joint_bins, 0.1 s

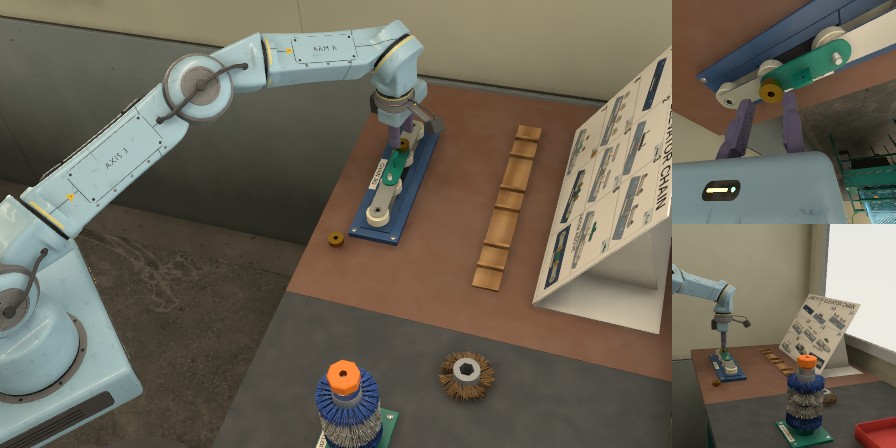R joints -19 74 -46 42 -107 -91 79, 765 65 88, 0 0 -100, -89 -45 0, 34. Torso joints 581. Base. Camera 245 -832 1056, 26 61 -75, 87 -49 -10

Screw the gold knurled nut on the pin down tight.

131 129 131 123 126 126 89 122 128 128 128 128
